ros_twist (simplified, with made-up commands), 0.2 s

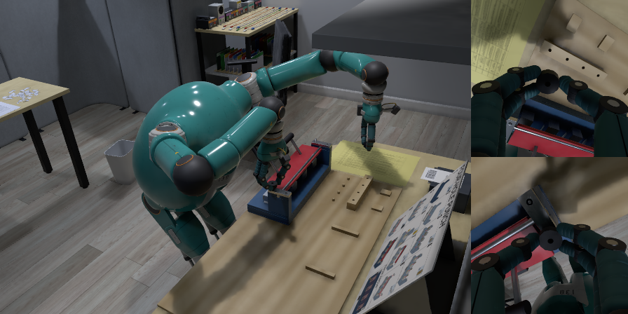R 385 -124 146, 0 0 -100, -46 -89 0, 18, tips 0 -19 145, 12 16 146, -12 18 146. L 568 177 170, 1 0 -100, 41 -91 0, 19, tips 0 19 145, 12 -18 147, -12 -18 146. Base. Camera 886 -1003 852, -50 70 -52, 84 54 -7

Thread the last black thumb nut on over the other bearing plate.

right_twist: {linear: {x: 0.000, y: 0.000, z: 0.000}, angular: {x: 0.00, y: 0.00, z: 0.00}}
right_gripper: {position: 0.004}
right_thumb: {thumb_x: 0.000, thumb_y: 0.000, thumb_z: 0.000}
right_index: {index_x: 0.000, index_y: 0.000, index_z: 0.000}
right_middle: {middle_x: 0.000, middle_y: 0.000, middle_z: 0.000}
left_twist: {linear: {x: -0.100, y: 0.010, z: 0.015}, angular: {x: -0.01, y: 0.01, z: 1.39}}
left_gripper: {position: 0.005}
left_thumb: {thumb_x: 0.000, thumb_y: 0.000, thumb_z: 0.000}
left_index: {index_x: 0.000, index_y: 0.000, index_z: 0.000}
left_middle: {middle_x: 0.000, middle_y: 0.000, middle_z: 0.000}
cmd_vel: {linear: {x: 0.000, y: 0.000}, angular: {z: 0.00}}
